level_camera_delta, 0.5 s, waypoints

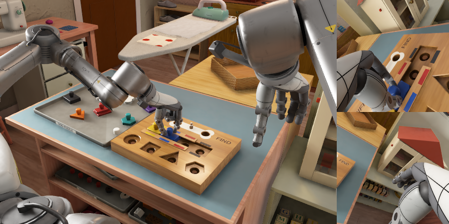R 203 320 500, 0 100 0, 71 0 70, 104, tips 9 -10 133, 25 112 135, 7 113 135, -11 113 131. L 10 544 822, 4 100 2, -92 5 -40, 9, tips 16 -33 134, 17 -68 136, 7 -48 71, -11 -46 63. Camera 611, 0 50 87, 100 -1 0

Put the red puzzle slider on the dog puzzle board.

R500500500500500500500 L500500500500500500515t499510500i500490500m500499506r500502507
